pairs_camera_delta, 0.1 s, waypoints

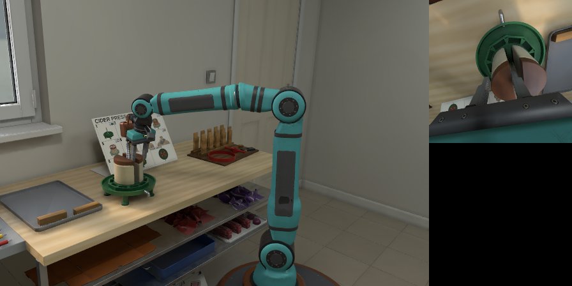R -313 57 1551, -19 90 40, -69 17 -70, 45. Base. Camera 671, 4 -96 -28

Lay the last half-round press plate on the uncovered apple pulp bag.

position x=+0 y=+0 z=+0 rotation rx=+0.3 ry=-0.5 rz=-0.5 grip=+10 | base forward=+0 left=+0 turn_left=+0.0
